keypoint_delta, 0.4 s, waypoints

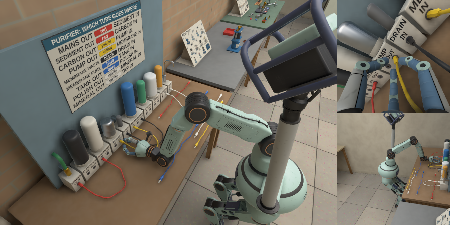R -234 915 739, -87 12 47, 14 99 0, 26, tips 0 -21 146, 18 11 147, -18 10 147. Base. Camera 1766, 0 68 73, 100 0 0

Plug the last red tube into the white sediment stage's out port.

R535426491488550469509531490i500500500m500500500 B500500500
